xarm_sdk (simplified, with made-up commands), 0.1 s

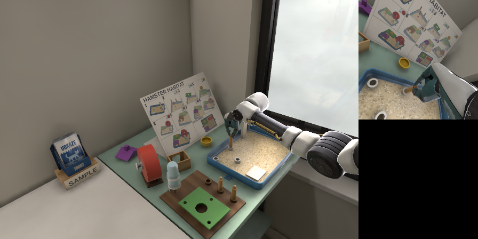R 602 -567 93, 4 -5 -100, 90 -43 6, 0, tips 15 35 124, 16 55 126, 6 45 63, -10 43 56, -22 42 51. Base. Camera 259 265 689, 52 -69 -50, -82 -56 -7
arm.set_servo_cartesian([601.9, -567.4, 93.1, 176.7, 1.5, 64.2])
arm.set_gripper_position(2)
arm.move_thumb(15.0, 34.8, 124.1)
arm.move_index(16.1, 54.8, 125.7)
arm.move_middle(6.2, 45.2, 62.8)
arm.move_ring(-10.5, 43.2, 55.7)
arm.move_little(-22.0, 41.8, 51.0)
base.move(0.0, 0.0, 0.0)

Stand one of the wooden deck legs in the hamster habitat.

arm.set_servo_cartesian([601.7, -566.1, 88.8, 176.6, 2.2, 64.2])
arm.set_gripper_position(1)
arm.move_thumb(16.0, 43.9, 121.4)
arm.move_index(17.3, 45.9, 122.7)
arm.move_middle(6.2, 45.1, 62.5)
arm.move_ring(-10.7, 43.5, 55.4)
arm.move_little(-21.4, 41.2, 51.2)
